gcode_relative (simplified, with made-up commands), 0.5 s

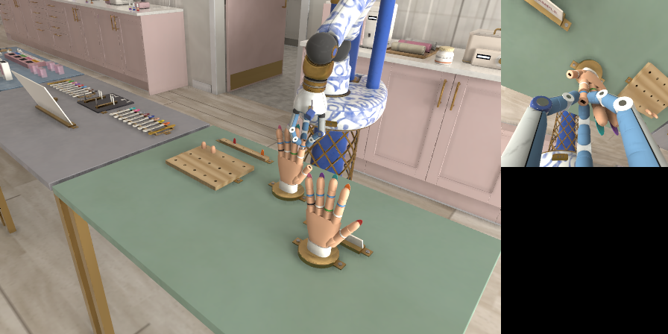R 548 18 188, -3 -10 -99, -31 -95 10, 11, tips 0 -16 146, 12 6 145, -9 5 145. Base. Camera 1477 210 622, -82 -31 -49, -36 93 2

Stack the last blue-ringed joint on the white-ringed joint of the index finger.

G91 G1 X-0.1 Y-1.4 Z-6.9 A0.0 B0.0 C0.0 S0.0
